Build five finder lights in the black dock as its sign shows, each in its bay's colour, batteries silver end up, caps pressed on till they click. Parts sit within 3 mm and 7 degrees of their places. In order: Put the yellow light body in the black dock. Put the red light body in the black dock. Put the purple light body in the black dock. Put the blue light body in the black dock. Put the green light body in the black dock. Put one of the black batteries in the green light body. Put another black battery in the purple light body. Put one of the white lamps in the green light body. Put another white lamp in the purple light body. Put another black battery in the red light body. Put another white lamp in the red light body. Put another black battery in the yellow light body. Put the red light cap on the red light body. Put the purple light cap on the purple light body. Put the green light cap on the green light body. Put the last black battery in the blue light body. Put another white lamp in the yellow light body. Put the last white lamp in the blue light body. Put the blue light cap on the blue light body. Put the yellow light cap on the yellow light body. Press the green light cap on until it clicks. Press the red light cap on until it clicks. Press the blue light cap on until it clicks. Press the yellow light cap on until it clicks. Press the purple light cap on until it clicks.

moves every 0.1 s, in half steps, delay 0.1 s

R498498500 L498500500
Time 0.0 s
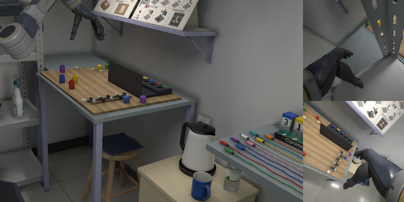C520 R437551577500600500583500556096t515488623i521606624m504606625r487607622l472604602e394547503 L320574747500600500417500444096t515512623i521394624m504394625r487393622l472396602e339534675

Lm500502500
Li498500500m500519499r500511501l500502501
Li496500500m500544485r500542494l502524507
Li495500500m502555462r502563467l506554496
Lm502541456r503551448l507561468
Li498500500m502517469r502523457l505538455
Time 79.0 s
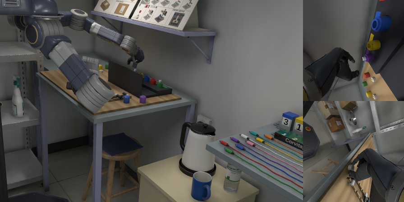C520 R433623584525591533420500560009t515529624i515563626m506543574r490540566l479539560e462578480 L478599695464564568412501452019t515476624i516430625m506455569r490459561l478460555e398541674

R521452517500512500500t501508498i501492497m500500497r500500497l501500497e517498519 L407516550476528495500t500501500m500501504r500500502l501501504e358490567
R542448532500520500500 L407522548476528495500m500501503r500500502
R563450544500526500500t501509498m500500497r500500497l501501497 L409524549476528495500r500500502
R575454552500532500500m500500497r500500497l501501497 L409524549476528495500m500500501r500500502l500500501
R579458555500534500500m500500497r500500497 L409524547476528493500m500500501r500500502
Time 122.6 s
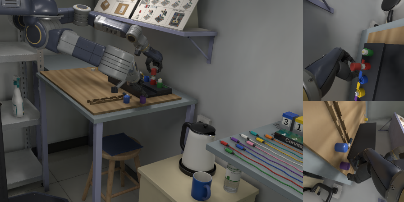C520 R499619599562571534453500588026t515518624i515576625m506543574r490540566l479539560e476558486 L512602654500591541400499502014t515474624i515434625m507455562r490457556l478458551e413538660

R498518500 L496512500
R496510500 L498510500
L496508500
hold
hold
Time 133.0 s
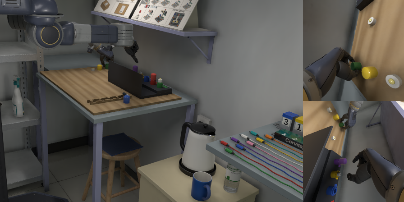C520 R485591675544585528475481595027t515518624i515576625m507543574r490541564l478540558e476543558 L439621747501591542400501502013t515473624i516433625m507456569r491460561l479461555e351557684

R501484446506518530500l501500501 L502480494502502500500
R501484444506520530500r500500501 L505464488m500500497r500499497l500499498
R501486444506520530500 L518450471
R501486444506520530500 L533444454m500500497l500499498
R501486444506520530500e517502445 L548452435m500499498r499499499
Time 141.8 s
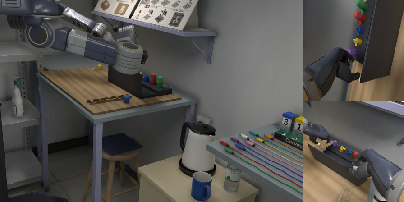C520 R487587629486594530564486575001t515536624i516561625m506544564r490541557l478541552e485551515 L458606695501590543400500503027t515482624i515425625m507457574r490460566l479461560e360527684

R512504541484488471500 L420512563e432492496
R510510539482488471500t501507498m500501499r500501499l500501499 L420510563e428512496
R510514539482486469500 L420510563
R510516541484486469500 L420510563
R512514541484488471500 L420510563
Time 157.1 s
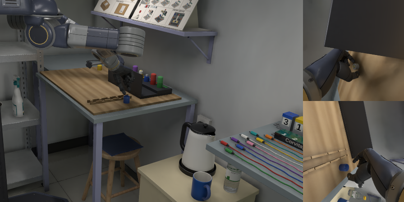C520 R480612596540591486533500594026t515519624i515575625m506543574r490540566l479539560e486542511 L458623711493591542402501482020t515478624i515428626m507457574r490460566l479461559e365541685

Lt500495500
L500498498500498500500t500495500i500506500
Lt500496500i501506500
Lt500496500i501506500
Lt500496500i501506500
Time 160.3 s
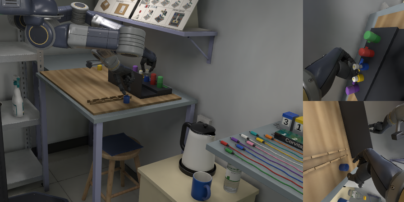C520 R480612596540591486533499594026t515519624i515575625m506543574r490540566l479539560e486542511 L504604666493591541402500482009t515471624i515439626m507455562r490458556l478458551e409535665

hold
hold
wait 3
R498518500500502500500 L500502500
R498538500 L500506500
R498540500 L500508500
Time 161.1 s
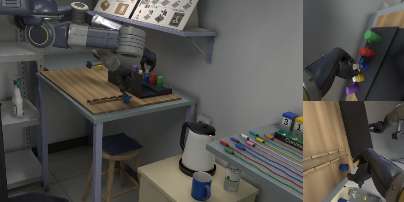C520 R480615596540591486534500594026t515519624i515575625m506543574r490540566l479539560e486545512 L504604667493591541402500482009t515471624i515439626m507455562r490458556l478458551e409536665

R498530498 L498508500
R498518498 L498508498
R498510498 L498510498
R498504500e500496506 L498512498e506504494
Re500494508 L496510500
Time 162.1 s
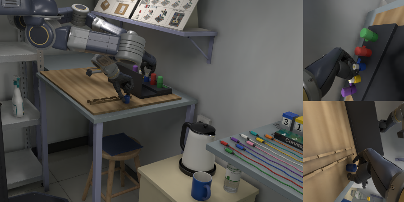C520 R480622596540591486534500594026t515519624i515575625m506543574r490540566l479539560e486548513 L504609667493591541402500482009t515471624i515439626m507455562r490458556l478458551e410538664

Ri500496500 L498500498500498500500t500498499i500502499r500499500
R500498498500498500500t500504500 Lt500501500i500499500r500501500
Rt500503500i500496500 L496496500t501502500i500498500r500501500
R498500498t500503500 L492482504t501503500i500497500
Rt500503500i500497500 L485468511500502500500t500504500i499496500
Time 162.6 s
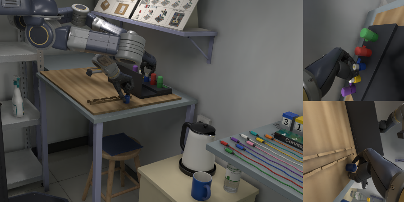C520 R481621596540591487533500594018t515524624i515570625m506543574r490540566l479539560e486548512 L503607667492591541402500481012t515473624i515436626m507455562r490458556l478458551e409537665

Rt500503500i500497500 L464466528t500510500i500488500m500501505r500501502l500502504
R496496500t500503500i500497500 L443472549t500507500m500501504r500501506l500501503e446476541
R496482502500502500500t500503500i500497500 L430478562t500505500m499501509r500501505l501502506e431474546
R498464506t500501500i501500500 L422482569l500501503e423476545
R503444514t500504499i501496499m500500499r500500499l500500499 L418488571m500500506r500499504l500500503e418482541
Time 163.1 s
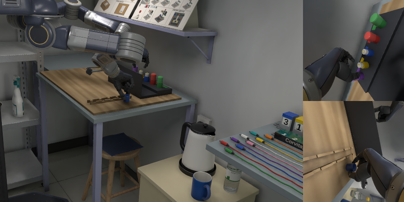C520 R480618597539591486534500594015t515526624i515568625m506543574r490540566l479539560e486545512 L488600681493591541402500482026t515482624i515425626m506457571r490460561l479460556e393530676

R507430524t500509498i501491498m500500497r500500497l501500497 L418492571l500500502e418486535
R510422535t501510498i501490498 L420500571r500500502e418492529
R513418545t501510498i501490498m500500497r500500497l501501497 L420508571m500500501r500500502l500500501e423498523
R513414549t501511498i501490498m500500497r500500497l501500497 L420516571r500501501l500500501e425504518
R515418551m500500497 L420518569r500501501e425508514
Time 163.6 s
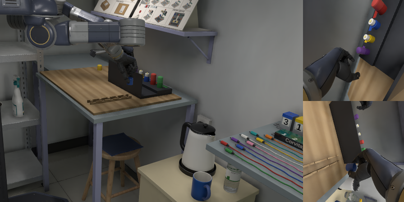C520 R484596607539591486534500594013t515528624i515567625m507544570r490540562l479539556e486532519 L466601701493591542402500482026t515482624i515425626m507457574r490459565l478460559e370528683

R518432563m500500497r500500497l500500498 L420520569l501501501e430504508
R522450575 L420520569
R527474585i501489497m500500497r500501497l500501498 L422518569
R529496588500500498500 L422518569e444506499
R527512589m500500497l500501498 L422518569e450504497
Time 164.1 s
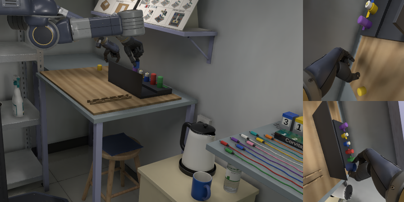C520 R490585629539591485534500594012t515528624i515567625m507544565r491540558l479540553e484529536 L445607721493591541402500482026t515482624i515425626m506457574r491460566l479461559e351529684

R527524589 L422518567e450510495
R527528587m500501498r499501499l500501499 L433516554e462516496
R527530587 L448512543
R529530586 L464506528
R529530584m500501500r500502499l500501500 L479502515
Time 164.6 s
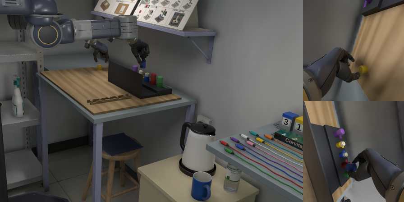C520 R498592654539591485534501594013t515528625i515567625m507545563r490541557l479541551e476537559 L428612735493591541402500482026t515482624i515425626m506457574r491460566l479461559e340533683

R524530567 L490500507
R517532547
R512526527 L500496496502500500500
R507518512
R502508502
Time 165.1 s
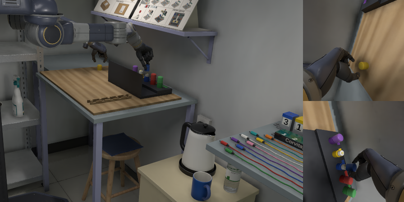C520 R502600667540591485534500594013t515528625i515567625m507545563r490543556l478542551e466544572 L427612737493590542402500482026t515482624i515425626m506457574r491460566l479461559e339533683

R500502498
hold
hold
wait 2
L500498494
R500496494 L502498494
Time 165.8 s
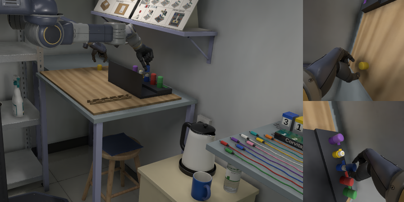C520 R503600667540591486534500594013t515528625i515567625m507545563r490543556l478542551e466544572 L427612737493590542402500482026t515482624i515425626m506457574r491460566l479461559e339533683

hold
hold
hold
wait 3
R498506496500500502500 L498518494
R500514494502500504500 L498536494e512522505
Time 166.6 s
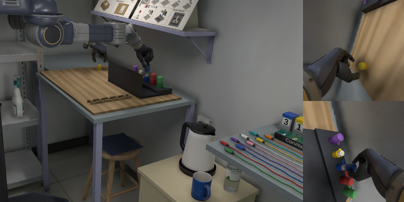C520 R503600667540591486534500594013t515528625i515567625m507545563r490543556l478542551e466544572 L428612736493590542402500482026t515482624i515425626m506457574r491460566l479461559e340534683

R500518496 L500540494e514522505
R500516496 L500530496500502500500e514520505
L498520496e510514503
R498500496 L498508498500500500500e506508502
Le506506502
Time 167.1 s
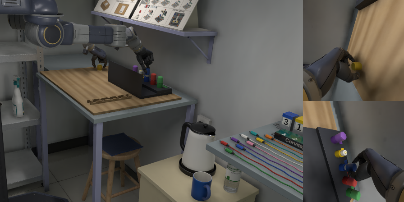C520 R503604667538591486534500594013t515528625i515567625m507545563r490543556l478542551e466546571 L427621736493591542401500483026t515482624i515425626m506457574r491460566l479461559e341538684

L500498496
R500498496
hold
R500500496e496496504
R498506496
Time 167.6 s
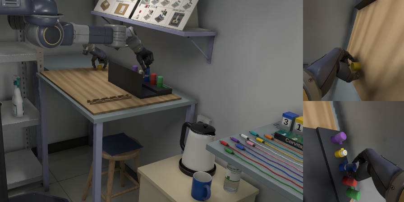C520 R503604667538591486534500594013t515528625i515567625m507545563r490543556l478542551e466546571 L427621736493591542402500483026t515482624i515425626m506457574r491460566l479461559e342538684

R496512498
R498514498
R500512496
R498506496
R498502496
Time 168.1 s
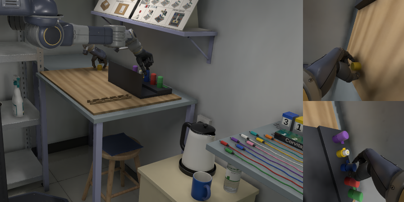C520 R503607667538591486534500594013t515528625i515567625m507545563r490543556l478542551e466547572 L427621736493591542402500483026t515482624i515425626m506457574r491460566l479461559e341538684

hold
hold
R498498496500498500500t501508498i501492499 L500498496500498500500t500496500i500505500
Rt500503499i500497499 Lt500495500i500506500
R500498496500498500500t500499500i500501500 L500498496500498500500t500495500i500506500
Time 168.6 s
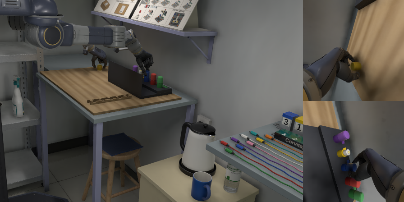C520 R502608667539591487533500594014t515528624i515567625m507545563r490543556l478542551e466547572 L427621736492591541402500482023t515480624i515427626m506457574r491460566l479461559e342538684

R500496496t500498500i500502500 Lt500496500i500506500
R500482496500502500500t500497500i500503500 Lt500496500i500506500
R499466490t500496500i500504500 Lt500496500i500506500
R500456472502498506500t500490500i500508500m500499505r500498504l501498502 Lt500499500i500503499
R507456449503492510500t500492500i500506500m500498507r500499504l500499503 L500494496t500495499i500506498m500500499l500500499
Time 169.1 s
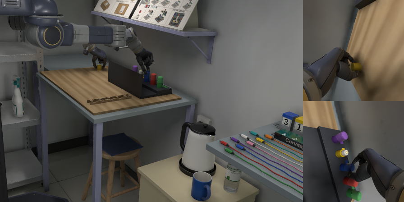C520 R502603666538591487533500594020t515523625i515572625m507545563r490543556l478542551e469545568 L427621736492591541402500481015t515476625i515434626m507457574r491460566l479461559e342538684

R512470425503488516500m500498507r500498507l501498505e557486420 L502480494t500490498i501510497m500500497r500500497l500500498
R513488407503484520500m500500506l500499503e558498402 L507466490502502500500t501488497i502511497l501500497
R514500401503482520500r500500503e550512395 L521454479i502511497m500500497r500500497
R514506401503482522500m500500503r500500502l500500502e538520398 L536450466500502500500t501488497i502512497m500500497r500500497l501499497
R514508401503482522500r500500502 L551454453m500500497
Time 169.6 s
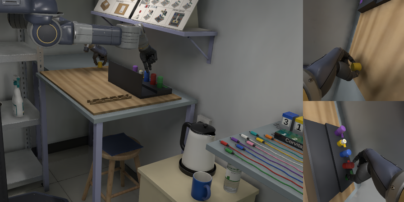C520 R505599644525597494520501598029t515516624i515577625m507544573r490541563l478540556e483545541 L431614733493590542402500482014t515475624i516435625m507457571r491460563l480461556e343532684

R514510403503484522500 L563460444m500500497r500500497l500500498
R514514403503484522500r500500502l500500502 L570468438m500500497r499500497l500500498
R512512405503484520500 L570476436e562488504
R511510419501486518500 L572478436m500500497r500499498l500499498e566490502
R508508435501488514500 L570480438e566490498
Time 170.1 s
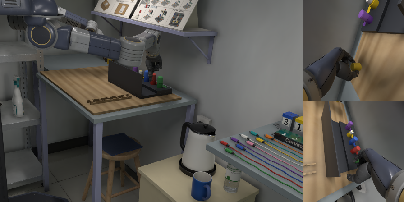C520 R509602619507600499504500600029t515516624i515577625m507543574r490541566l478540559e485554517 L449605717492591542402500483014t515474624i516435626m507457566r490460559l479460553e356527684

R505506456501492510500 L570480436
R502502474500494506500 L570478438m500499498r499499499l500499499
R501502488 L570478438
L570480438e573498486
L570480438m500499499r500499499l500499499e579496479
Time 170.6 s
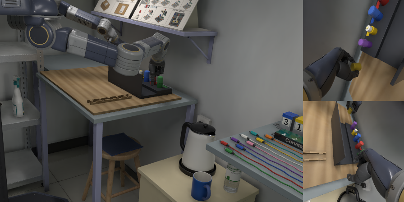C520 R510603611500600500498500600029t515516624i515577625m507543574r490541566l478540559e484557512 L469599700492591542402500483014t515474624i516435626m507456563r490459557l478459551e375526682

L570482438e579500475
L572492436e580508471
L570500436r500498499
L557510447
L544512459
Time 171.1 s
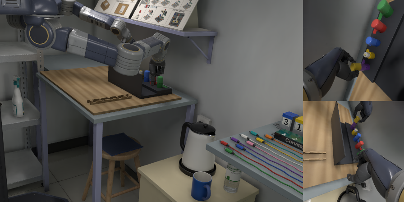C520 R510603611500600500498500600029t515516624i515577625m507543574r490541566l478540559e484557513 L490598682492591542402500483015t515474624i516435626m507455562r490457556l478458551e395528674

R496498498 L527510474
L513506485
L504504494
hold
hold
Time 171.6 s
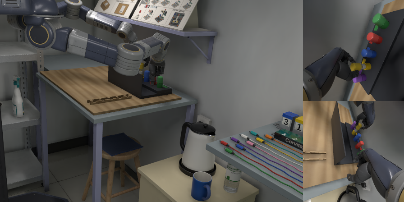C520 R510603610500600500498500600029t515516624i515577625m507543574r490541566l478540559e484557512 L495600678492591542402500483015t515474624i516435626m507455562r490457555l478458551e399530672

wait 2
R498498500 L498498500500498500500
L496498500
R498500500 L496498500
R496500500
L498498500
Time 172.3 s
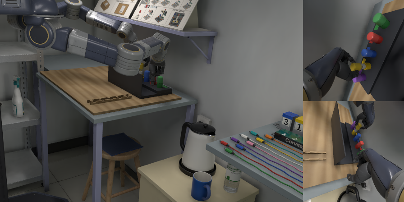C520 R510603611500600500498500600029t515516624i515577625m507543574r490541566l478540559e484557513 L495600678492591542402500482015t515474624i516435626m507455562r490457555l478458551e399530672

R498498500
hold
hold
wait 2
L500504498
L500508498
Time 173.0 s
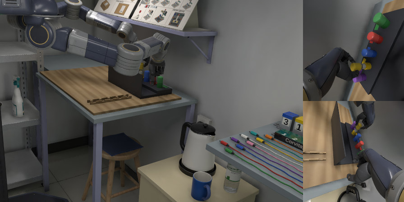C520 R510603611500600500498500600029t515516624i515577625m507543574r490541566l478540559e484557513 L495600678492591542402500482015t515474624i516435626m507455562r490457555l478458551e399531672

L500510498500500498500e506500496
L498510500e508500496
L498510498e506510498
L498512498
L498508500
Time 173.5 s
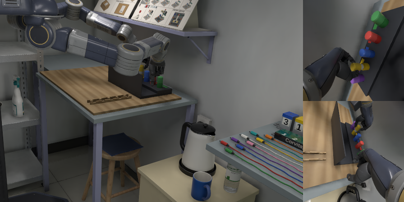C520 R510603611500600500498500600029t515516624i515577625m507543574r490541566l478540559e484557513 L495604678493591541402500482015t515474624i516435626m507455562r490457555l478458551e400532672

hold
hold
hold
L498506498
L498514498
L498516498
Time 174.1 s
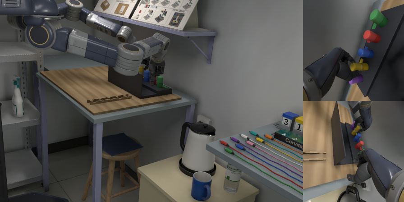C520 R510603611500600500498500600029t515516624i515577625m507543574r490541566l478540559e484557513 L495606678493591541402500482015t515474624i516435626m507455562r490457555l478458551e400533672

L498510500
L498506500
hold
L498500498
hold
hold
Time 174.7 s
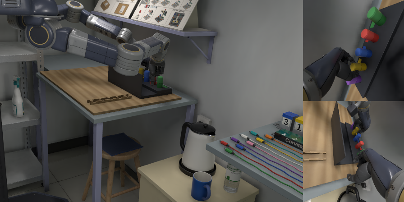C520 R510603611500600500498500600029t515516624i515577625m507543574r490541566l478540559e484557513 L495608678493591541402501482015t515474624i516435626m507455562r490457555l478458551e401534672

hold
hold
L498500498
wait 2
R500498506502506500500t500505500i500495500 Lt501494499i501506499
R503496514502514500500 L498500498500498500500t501500500i500501500
R505494524502522500500t500505500i500495500e503486512 Lt500502500i500499500
R508494530504528498500t500505500i500495500e505482518 L498498500t500503500i500498500
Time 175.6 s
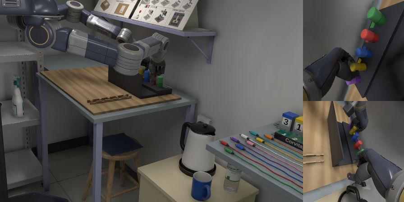C520 R511603614500600501508499600022t515521625i515572625m507543574r490541566l478540559e485555514 L495608678492591541402500481017t515476624i515434626m507455562r490457555l478458551e401534671

R510494535504532498500t500504500i500495500e503484520 L494484502500502500500t500503500i500496500
R512492537504534498500t500505500i500495500e504484528 L488466505t500507500i500491500m500501503r500501502l500501501
R510490539506536496500t500505500i500495500e504482532 L467458516494504498500i500491499m500501506r500504504l501503503
R510492539506538496500t500505500i500495500e502484534 L444462527488506499500m500500507r500501505l500501504
R510490541506536498500t500505500i500495500e500484540 L420474539484506499500i500497500m500500506r500501503l500501503
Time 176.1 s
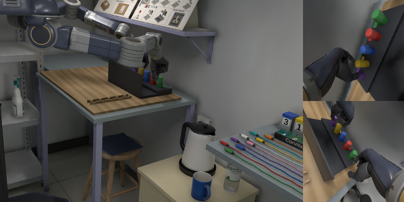C520 R515601624504600505540494592011t515528625i515565625m507543574r490541566l478540559e486550521 L489600681494592538401500484028t515483624i515424625m507456568r490459559l478460553e392529676

R510492541506536498500t500505500i501495500e501484550 L409490546480508499500m499500505r500500506l500501506
R510494539504538498500t500505500i501495500 L405500550478508497500m499501504e394508534
R512492539504538498500t500505500i501495500 L405504550480508497500m500501503r500500504e395514526
R514490539506536496500t500505500i500495500 L405504548480508499500r500500502l501500501e399522518
R512494537506536498500t500505500i500495500 L404508544478508499500
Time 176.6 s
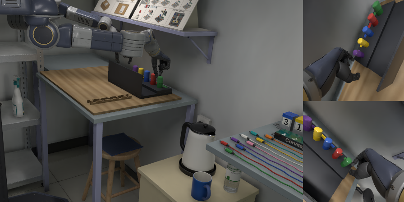C520 R519599637509599508571488570000t515536625i516557626m507543574r490541566l478540559e485546535 L461601695498598518400499492029t515484624i515422626m506457574r490460566l479461559e362531685

R510494531504532498500t500505500i500495500 L407508546480506499500
R507494524502524498500t500505500i501495500 L411508545482508499500
R505496514502516498500t500503500 L422508539484508499500e438542494
R502498508502510498500t500506498i501493498m500500499r500500499 L438506528486506499500e457528493
R502506502502506500500t501511496i502488496m500500497r500500497l501500498 L457502517490504501500e474522494
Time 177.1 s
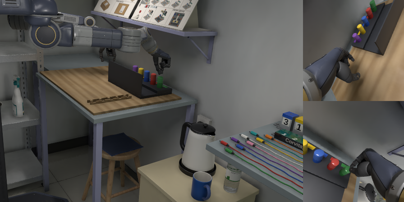C520 R521598643511599508582486556000t515541625i517552626m507543573r490541566l478540559e482545545 L440603706501600502400501498029t515484624i515422626m506457574r490460566l479461559e341542684

R502514498t501510497i502490497 L475500510494502500500e488514497
R498520496t501505498i501495498m500500497r500500497l501500497 L488500503e500504500
R498524496t500504499i500497499m500500497r500500497 Le506504502
R498526496t500503499i499500500m500500498
R498536496t500504499i500498499m500500501r500500501l500500501
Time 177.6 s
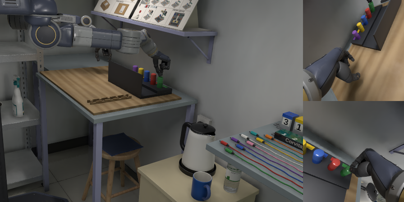C520 R521601643512599509582485555000t515541624i517552626m507543569r490540562l479540556e482547545 L437603707501600500400501499029t515484624i515422626m506457574r490460566l479461559e338544683

R502536496t501512495i502488495m500501500r500501499l500500499
Rt502510496m500500497r500501498l500500498
Ri503488495m500500497
Rt502506497i502493497m500500497r500500497l500501498
Rt502505498i501494498m500501498r499501498l500501498
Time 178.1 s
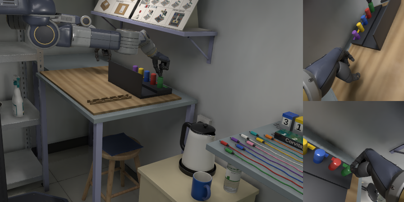C520 R520602643512599509582485555000t513543623i519551626m507544567r490541560l479540554e482548546 L437603706501600500400501499029t515484624i515422626m506457574r490460566l479461559e339544683

Rl500501499
Rt502508497i502491496m500501499r500501498l500501499 L506500502
Ri502491497m500500498r500501498l500501499 L508500502
Ri501492497m500500498l500501498
Rt502506497
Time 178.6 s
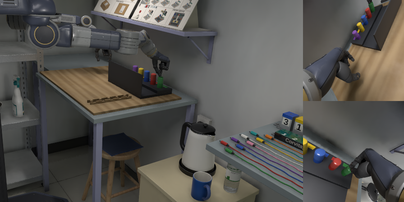C520 R520602644512599509582485555000t513544621i521550625m507545564r490543557l478542552e482548546 L438603707501600500400501499029t515484624i515422626m506457574r490460566l479461559e340544683

Rt502507498i499493497 L504500500
Ri499492496
R504522494t503508498r500500499
R504496494t503509498i499491496
R502474500t503509498
R485472519t504511497i500491496m500501499
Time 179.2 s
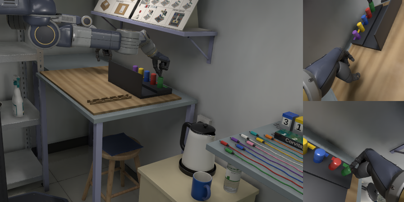C520 R521601643511599508582486555000t512542623i519548625m507545563r490543556l478542551e482547546 L439603707500600500400500499029t515484624i515422626m506457574r490460566l479461559e340544683

R466480534t504510498i499494498
R459492545t504508498i499496498m500500501r500500501l501499501e479492549
R461500544t504506499i499497499m500499503r500499502l501499502
R476510529t504503500i499499500m500499505r500499504l501498504
R491516511t504502500i499500500m500499506r500499505l500499504
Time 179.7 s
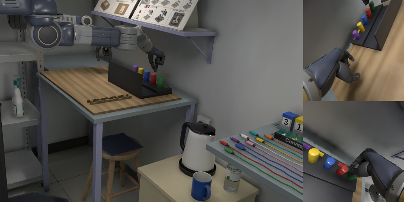C520 R513598654511599508582486556000t511542624i518550625m507545565r490542557l479541552e477546556 L438603707501600500400501499029t515484624i515422626m506457574r490460566l479461559e339544683

R498520500t504503499i500498499m500499505r500499504l500499504
R498522496t504504499i501496499
R498526496m499500500l501500500
R500534496t504507498i502492497m500500499r500500499
R502534496t504508497i502488496m500500497r500500497l501501498
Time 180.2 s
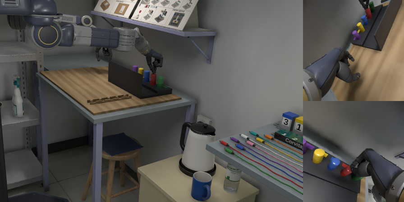C520 R512602655512599509582485555000t511545623i518553626m506544570r490541562l479540556e476548557 L438603707501600500400501499029t515484624i515422626m506457574r490460566l479461559e339544683

Rm500500497l500500498
Rt504506498i501487495m500500497r500500497l500500498
Rm500500497r500501497l500500498
R502522496i499488495m500500497l500501498
R502498496t504507498l500501498
